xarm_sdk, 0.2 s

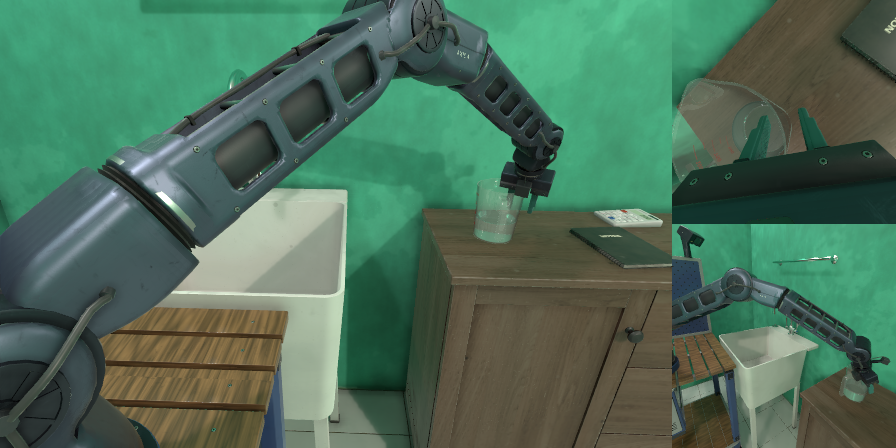R 860 677 349, 18 44 -88, 87 -48 -6, 40. Camera 413 -301 720, -3 91 -41, 100 4 1
arm.set_servo_cartesian([860.2, 676.6, 348.6, -176.0, -27.8, 59.0])
arm.set_gripper_position(307)

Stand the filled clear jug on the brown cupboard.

arm.set_servo_cartesian([857.9, 670.7, 361.3, -176.0, -27.8, 59.1])
